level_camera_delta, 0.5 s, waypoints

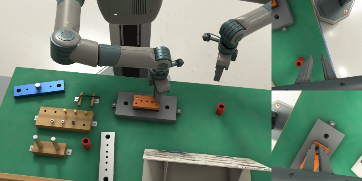R 90 1186 765, -1 100 0, 27 0 -96, 12. L 346 1129 842, 0 100 0, 28 0 96, 28. Base. Camera 2117, 0 83 56, 100 0 0

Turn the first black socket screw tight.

R501500500499643500488 L500500500500500500500 B500500500
